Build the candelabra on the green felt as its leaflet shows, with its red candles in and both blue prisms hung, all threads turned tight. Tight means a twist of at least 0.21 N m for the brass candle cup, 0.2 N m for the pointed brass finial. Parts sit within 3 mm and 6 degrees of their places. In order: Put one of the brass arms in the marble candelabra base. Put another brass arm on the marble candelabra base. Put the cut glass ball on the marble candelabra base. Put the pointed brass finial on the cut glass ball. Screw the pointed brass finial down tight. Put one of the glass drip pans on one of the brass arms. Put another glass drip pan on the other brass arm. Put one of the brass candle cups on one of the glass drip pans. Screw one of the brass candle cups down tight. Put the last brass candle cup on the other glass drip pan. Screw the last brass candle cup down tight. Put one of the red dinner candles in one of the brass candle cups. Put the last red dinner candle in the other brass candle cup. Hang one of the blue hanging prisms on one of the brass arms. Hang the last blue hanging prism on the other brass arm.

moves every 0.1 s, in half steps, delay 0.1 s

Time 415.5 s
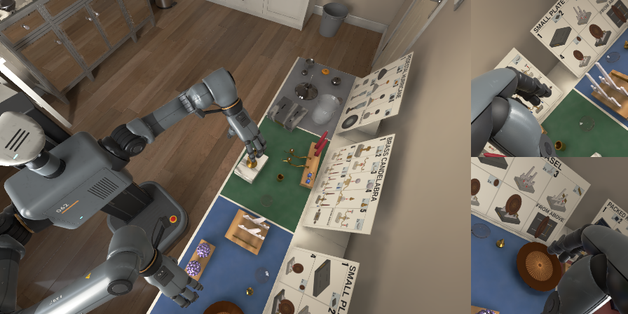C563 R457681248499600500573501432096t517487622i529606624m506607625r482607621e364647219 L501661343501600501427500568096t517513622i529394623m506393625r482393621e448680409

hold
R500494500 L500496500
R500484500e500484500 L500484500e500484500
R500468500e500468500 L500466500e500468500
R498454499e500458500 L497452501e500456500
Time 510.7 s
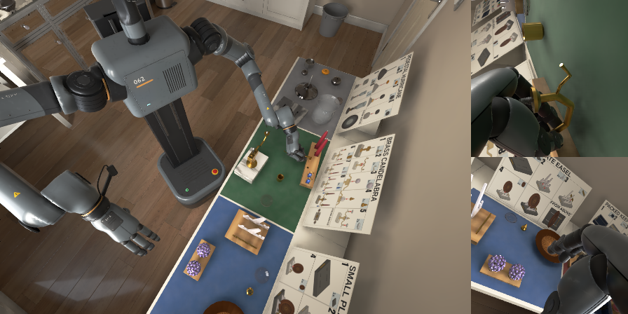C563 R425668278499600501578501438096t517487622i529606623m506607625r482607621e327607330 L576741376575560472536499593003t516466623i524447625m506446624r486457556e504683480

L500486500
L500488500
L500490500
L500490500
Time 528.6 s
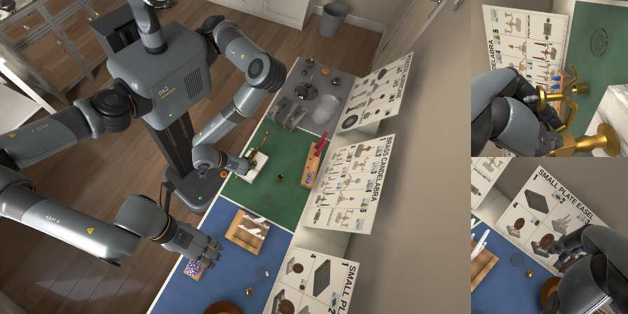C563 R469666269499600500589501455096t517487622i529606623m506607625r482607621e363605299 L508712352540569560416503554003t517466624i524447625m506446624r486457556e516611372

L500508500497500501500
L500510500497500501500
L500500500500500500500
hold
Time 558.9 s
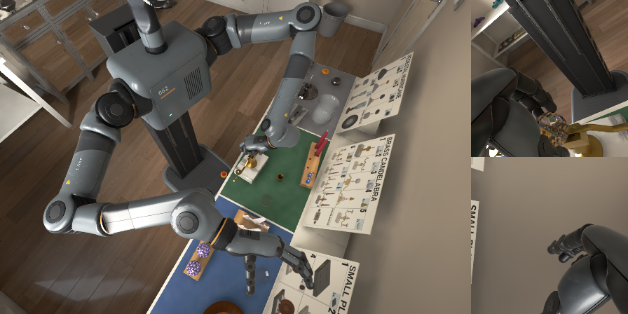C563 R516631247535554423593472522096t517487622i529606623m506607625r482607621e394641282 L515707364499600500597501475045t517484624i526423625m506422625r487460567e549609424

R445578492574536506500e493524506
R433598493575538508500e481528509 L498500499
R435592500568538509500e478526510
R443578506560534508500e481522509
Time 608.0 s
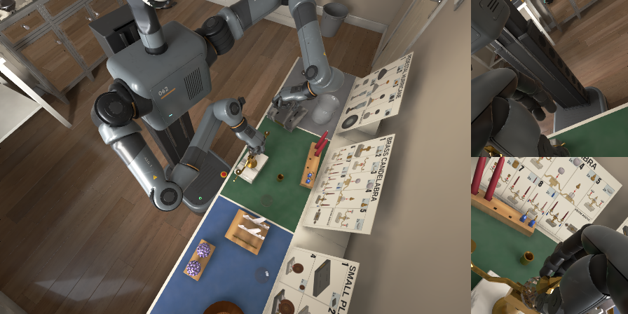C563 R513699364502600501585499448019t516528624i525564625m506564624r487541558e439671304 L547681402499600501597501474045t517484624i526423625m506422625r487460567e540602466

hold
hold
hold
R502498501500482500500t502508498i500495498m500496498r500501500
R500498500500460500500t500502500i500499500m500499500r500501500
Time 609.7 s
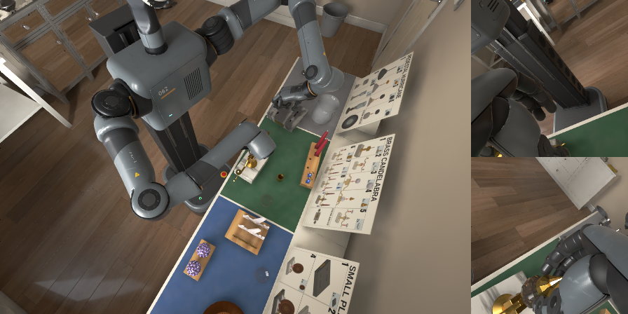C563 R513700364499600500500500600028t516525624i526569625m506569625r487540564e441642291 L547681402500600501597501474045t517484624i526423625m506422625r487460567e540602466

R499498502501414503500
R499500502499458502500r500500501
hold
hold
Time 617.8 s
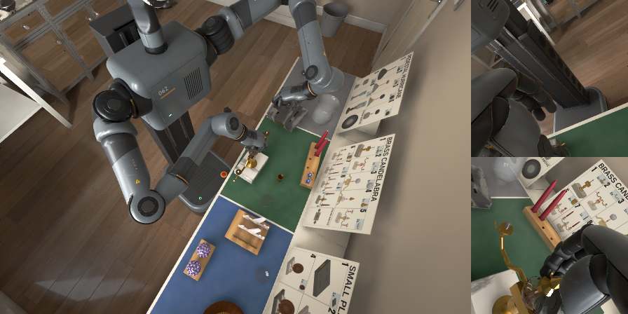C563 R513700365500600501599500515024t516525624i525565625m506566625r487542556e432653290 L547681402499600501597501474045t517484624i526423625m506422625r487460567e540602466

R501498498502406501500t500501500
R502498496502412501500
R502498496502416501500i500502500m500501500r500499504
R503498499502416501500r500499507
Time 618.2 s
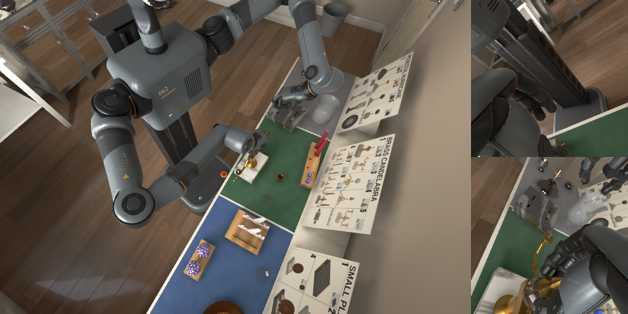C563 R513700364499600501564500577027t516524624i525568625m506568625r487542556e433636286 L547681402499600501597501474045t517484624i526423625m506422625r487460567e540602466

R502498501499408502500t501501500i500501500r500499508
R499498502499398502500r500500506
R499498502501392503500m500500499
R501498503501396503500r500500502
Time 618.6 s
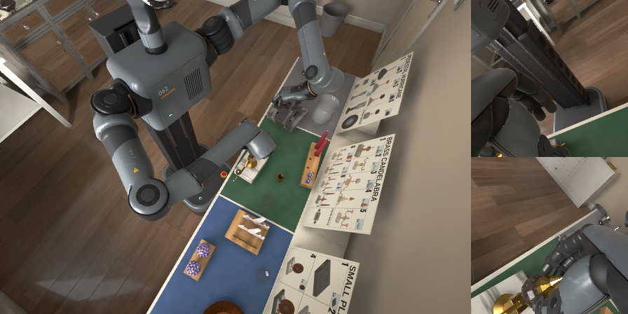C563 R513700364499600500501500600027t517525624i526569625m506569625r487540565e444636291 L547681402500600501597501474045t517484624i526423625m506422625r487460567e540602466

R501498503501432503500
R499498502499472502500
hold
hold
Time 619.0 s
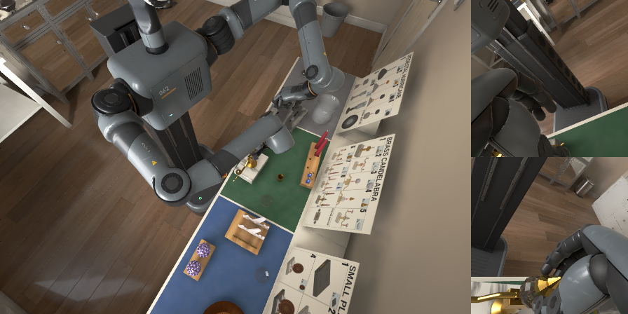C563 R513700364499600500452499588027t517525624i526569625m506568624r487540567e455639300 L548681403499600500597501474045t517484624i526423625m506422625r487460567e540602466

hold
hold
R500500500499508502500t500505500i499493500m500496501e499494497
R500500500500516500500e489490489
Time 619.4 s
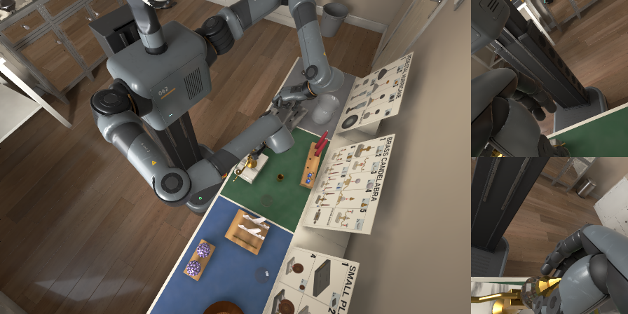C563 R513700364498600500452499588027t517525624i526569625m506568624r487540567e455639300 L548681402499600500597501474045t517484624i526423625m506422625r487460567e540602466

R498500499500532500500t499500500i499493499m500495500
R498500499500552500500i500498499m500494499
R498502499501576498500m500494499
R499502497501592498500t501506499i500497499m500499499
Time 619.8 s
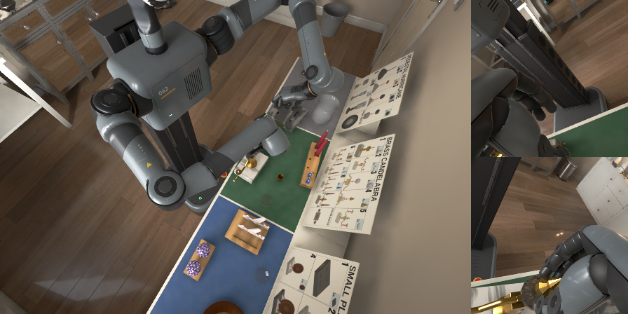C563 R513700364498600500475499597022t516525624i525563625m506563625r487540567e450638296 L548681402499600500597501474045t517484624i526423625m506422625r487460567e540602466

R499502497501594498500t502511498i500494499m500497498r500500498e439468461
R499502497501588498500t502515497i499492498m500494497r500500497
R499500497500584500500t502513497e457494479
R498502499500582500500r500500497
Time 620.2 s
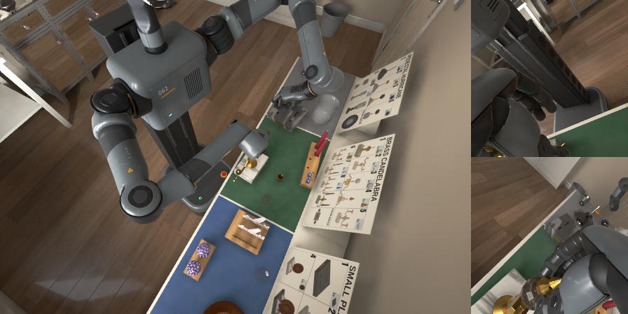C563 R513700364499600501541500591020t516527624i525563625m506564625r487540565e438632287 L547681402499600500597501474045t517484624i526423625m506422625r487460567e540602466

R498502499501584498500r500500497e466554494
R498502499501592498500
R500502500499600497500r500500497
R500500500499604497500
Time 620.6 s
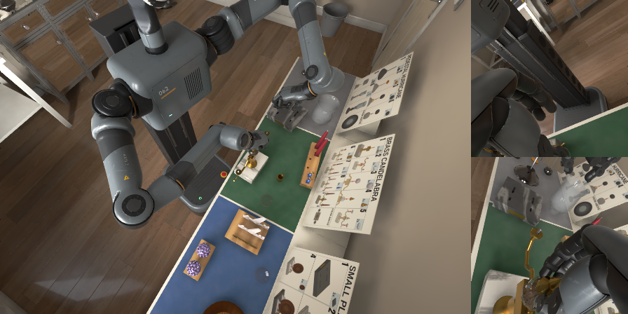C563 R513700364499600502588500548020t515527624i525563625m506564625r487540561e431642286 L548681402499600500597501474045t517484624i526423625m506422625r487460567e540602466

R500500500498604499500
R502500501500604500500r500501498e561560556
R500500500498598499500
R499500502498562499500
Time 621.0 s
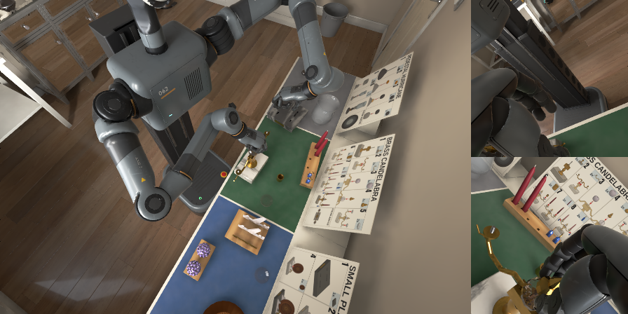C563 R513700364501600502596500473020t515527624i525563625m506564625r487541559e438658294 L548681402499600501597501474045t517484624i526423625m506422625r487460567e540602466

Rr500501498
hold
hold
hold
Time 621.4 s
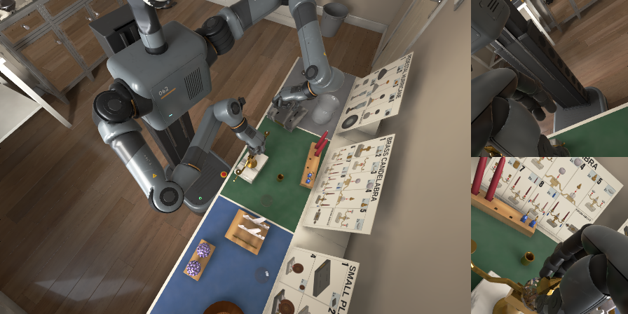C563 R514700364502600502585499448020t515527624i525563625m506564625r487542557e443662300 L548681402499600501597501474045t517484624i526423625m506422625r487460567e540602466

R500500500499484502500t501506499i500496499m500496499
R498500499499460502500t499500500i500500501m500500501e478474471
R497500501500430500500t500499500i500501500m500501500
R498500499500406500500t500498500i500502500m500502500
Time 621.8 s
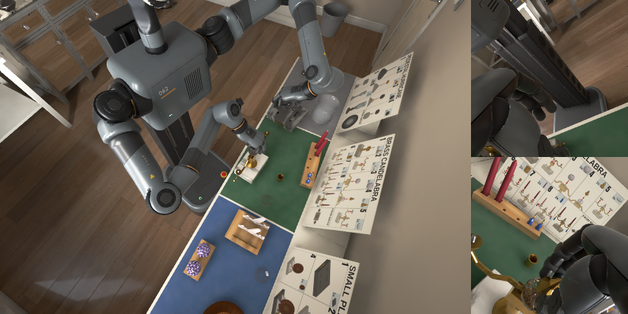C563 R513700364501600501592500461020t516527624i525563625m506564625r486542556e441660297 L548681402499600500597501474045t517484624i526423625m506422625r487460567e540602466

R498500499501394503500t500498500i500502499m500502499e448432449
R498500499501392503500t500497500i500503500m500503500
R499500497502400501500t500499500i500502500
R501498498502408501500
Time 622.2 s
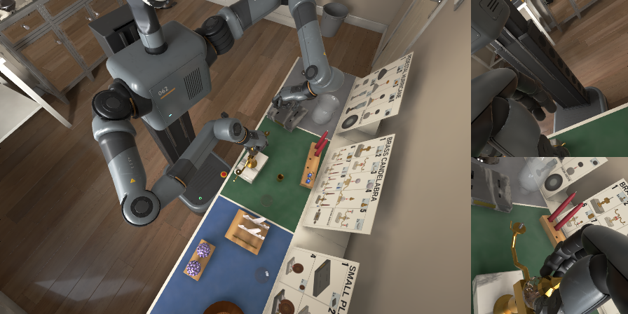C563 R513700365499600501594501534026t515524624i525566625m506567625r486542556e431646287 L547681402499600500597501474045t517484624i526423625m506422625r487460567e540602466

R502498496502414501500i500502500r500499502
R502498496502418501500r500499504
R503498499500420500500t501501500r500499505
R502498501500412500500r500499506
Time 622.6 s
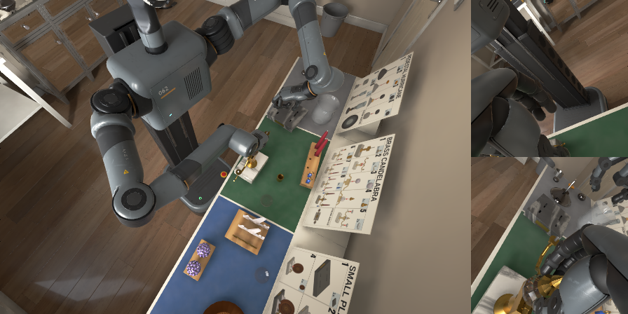C563 R513700364499600501553500585028t515524624i525568625m506569625r487541558e436631286 L547681402499600501597501474045t517484624i526423625m506422625r487460567e540602466

R499498502501402503500r500499505
R499498502501394503500r500500504
R501498503501392503500r500500503
R501498503501424503500e558506547
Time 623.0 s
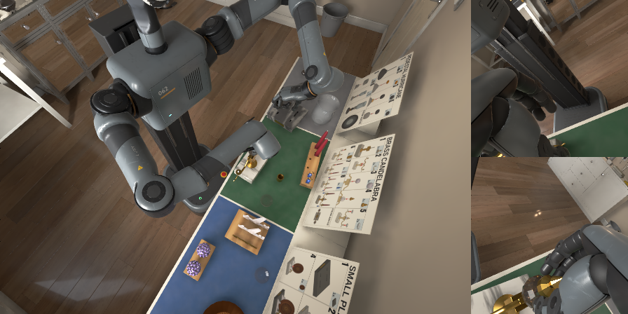C563 R513700364499600500485500599028t516525624i525569625m506569625r487540565e448636294 L547681402500600501597501474045t517484624i526423625m506422625r487460567e540602466

R499498502499466502500
hold
hold
hold
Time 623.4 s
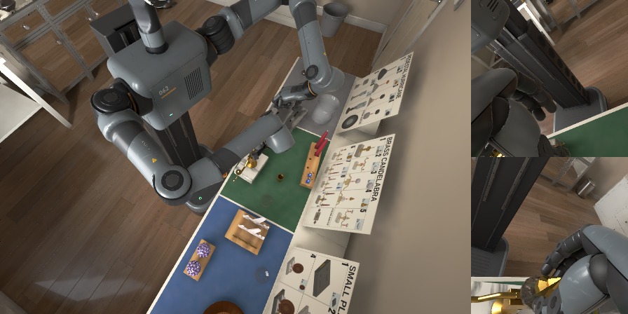C563 R513700364499600500452499588028t516524624i525569625m506569625r487540566e455636300 L548681403499600500597501474045t517484624i526423625m506422625r487460567e540602466

hold
R502500501500508500500t501505500i499494500m500495500
R500500500500516500500t501506500i499493500m500494500
R498500499500532500500t500501500i499493500m500494500
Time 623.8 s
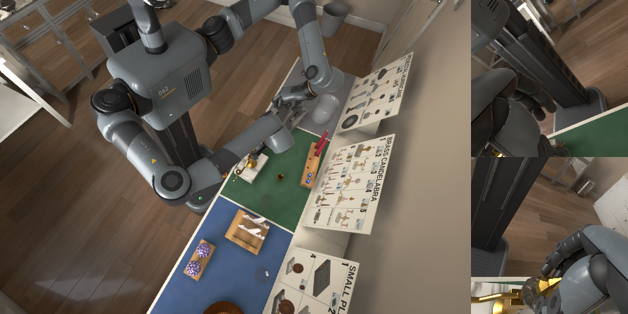C563 R513700364498600500454499589026t516525624i525568625m506568625r487540566e455636299 L548681402499600500597501474045t517484624i526423625m506422625r487460567e540602466

R497500501500550500500t500502499i500497499m500498499
R498500499500574500500t501508498i500496498m500498498r500500499e445482457
R499500497501592498500t502513497i500495498m500496498r500500497
R499500497501592498500t502514497m500494498
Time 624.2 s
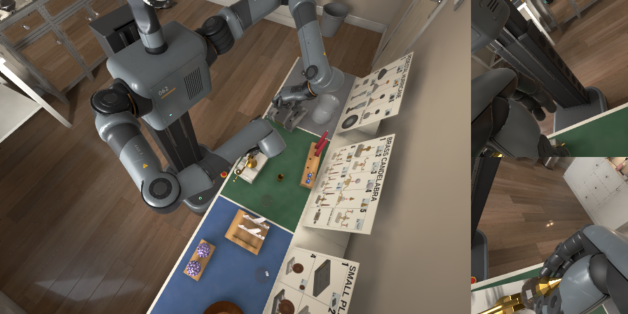C563 R513700364498600500490500600021t516526624i525563625m506564625r487540566e448635293 L547681402499600500597501474045t517484624i526423625m506422625r487460567e540602466

R499500497501584498500i499494499r500500497
R500500500500580500500i499493498m500493497r500500497e457494479
R499502502500580500500e459534485
R499500502501576498500t503512497r500500497e458572491
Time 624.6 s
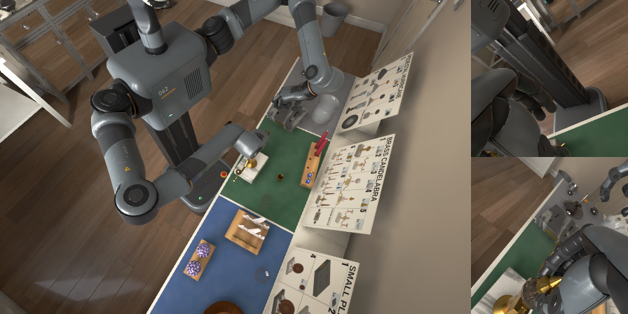C563 R513700364498600501553500585020t516528624i525564625m506565625r487540562e436630287 L547681402499600500597501474045t517484624i526423625m506422625r487460567e540602466

R500500500501552498500
Rr500501497
R500500500498504499500
hold
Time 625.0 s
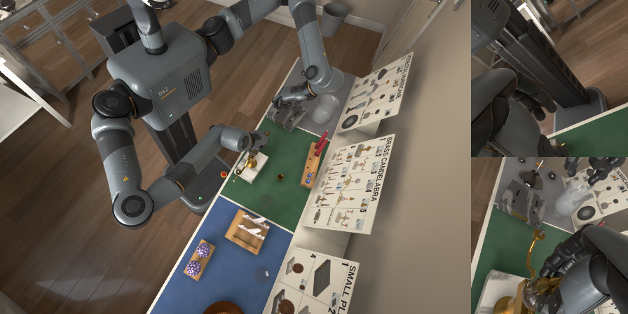C563 R513700364499600503580499560019t515528624i525563625m506564624r487541559e431641285 L547681402499600501597501474045t517484624i526423625m506422625r487460567e540602466

Rt505513497m500494498r500501498
hold
hold
R500500500500486500500t503507498i500497499m500497499
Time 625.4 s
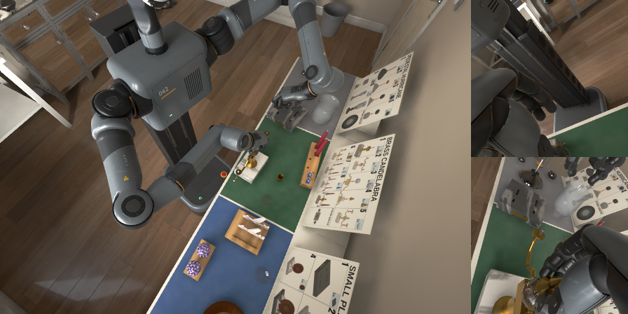C563 R513700364500600502580499560019t515528624i525563625m506564624r487542557e431641285 L547681402499600500597501474045t517484624i526423625m506422625r487460567e540602466

R500500500499468502500t500501500i500499500m500499500r500500501
R498500499499444502500t499499500i500501500m500501500e521464502
R498502499499426502500t499498500i500501500m500502500
R500502500499418502500t499498500i500502500m500502500
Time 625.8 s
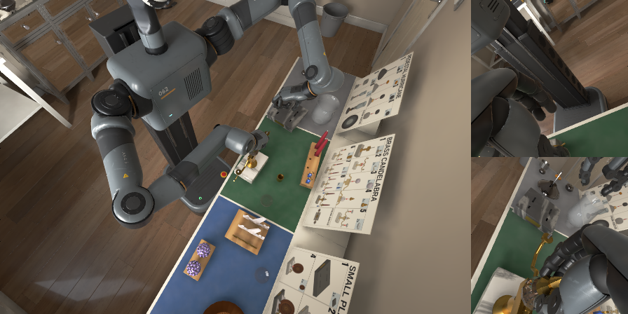C563 R513700364499600501564500577022t516527624i525565625m506565625r487542557e433636286 L547681402499600500597501474045t517484624i526423625m506422625r487460567e540602466

R500498500500414500500t499497500i500502500m500503500
R500496500500412500500m500502500
R500498500499412502500t501499500i500503500r500499504
R502500501499412502500t502501500r500499505
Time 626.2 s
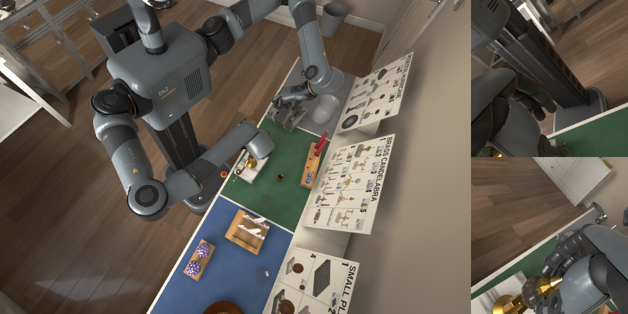C563 R513700364499600501506500600027t515524624i525567625m506568625r487542557e443636291 L547681402499600501597501474045t517484624i526423625m506422625r487460567e540602466

R501500503499420502500r500499505
R500500500499450502500r500499505e540498533
Rr500499504
Ri500499499
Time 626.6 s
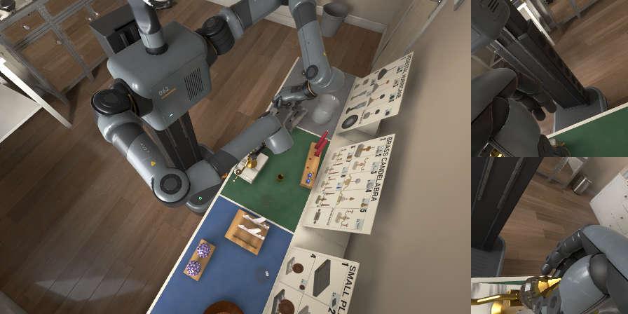C563 R513700364499600501453499588028t517524624i526569625m506568624r487541563e455638299 L548681402499600500597501474045t517484624i526423625m506422625r487460567e540602466

hold
hold
hold
Rt500506500i500496500m500495500r500500501
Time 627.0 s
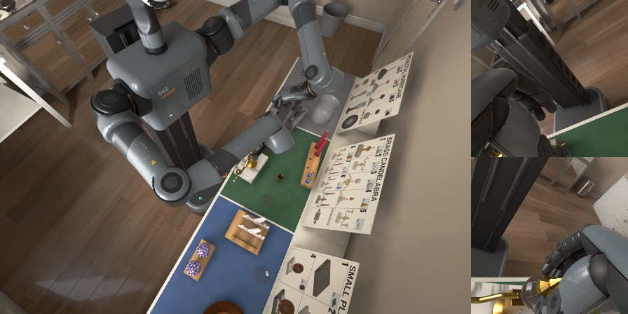C563 R513700364498600500453499588027t517525624i525568624m506568624r487540566e455638300 L547681402499600501597501474045t517484624i526423625m506422625r487460567e540602466

hold
Rt500501499m500495500
Rt500500499m500499500
R499500502t501514497i500496499m500495498r500500499
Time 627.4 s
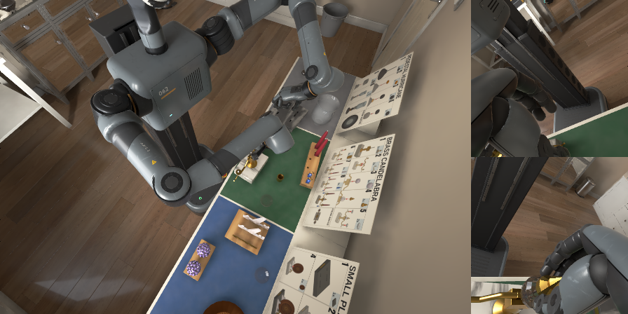C563 R513700364498600500453499588023t516526624i525565624m506565625r487540567e455638300 L547681402499600501597501474045t517484624i526423625m506422625r487460567e540602466

Rt503526492i499491497m500490495r500500497
Rt504534487i499487495m500486493
Rm500485493r500500497
Rt504532488r500500497
Rr500500497
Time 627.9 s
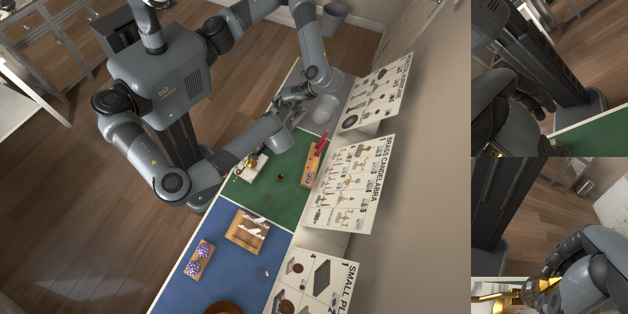C563 R513700364498600500453499588019t516528623i525564624m506565624r487540564e455638300 L548681402499600501597501474045t517484624i526423625m506422625r487460567e540602466

Rr500500497
hold
Rr500501497
hold
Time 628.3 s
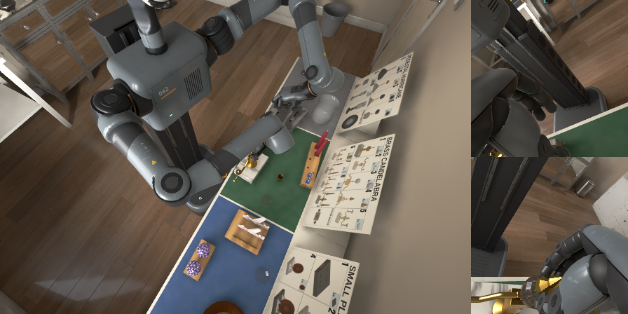C563 R513700364498600500453499588019t516529624i525564624m506564624r487540560e455638299 L548681402499600501597501474045t517484624i526423625m506422625r487460567e540602466

R497500501498502499500
R497500501498510499500r500501498
R499500502499520502500
R499500502500528500500
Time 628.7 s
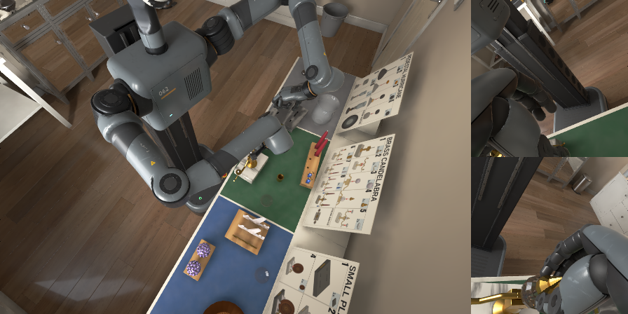C563 R513700364498600500458499591019t515529624i525564624m506565624r487542557e454638299 L548681402499600500597501474045t517484624i526423625m506422625r487460567e540602466

R499500502500534500500
R499500502500536500500
R501500503498536499500t508531488i499489497r500501500
R500500504498536499500
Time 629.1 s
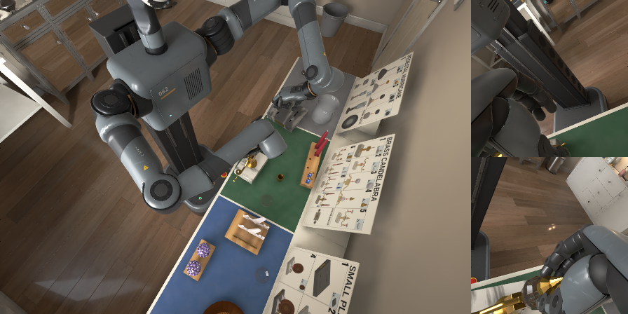C563 R513700364498600501481499598017t513529623i525563623m506563623r487542556e449638295 L547681402499600501597501474045t517484624i526423625m506422625r487460567e540602466

R498500504500536500500e477490483
R498500504500536500500
R499500502500536500500
R499500502501536498500t509531487m500487495
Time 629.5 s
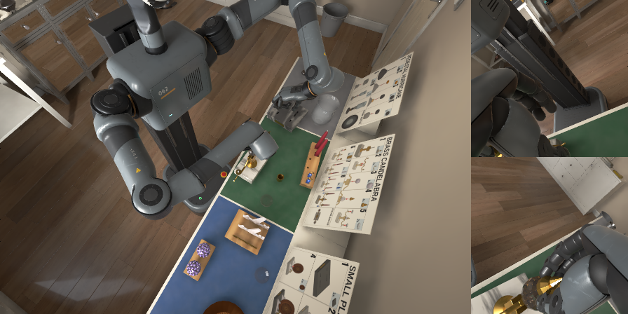C563 R513700364498600501508499600017t514529623i525563624m506563623r486543556e444636291 L547681402499600501597501474045t517484624i526423625m506422625r487460567e540602466

R501500503500530500500
R501500503500520500500e492488494
R501500503498514499500
R501500503498514499500
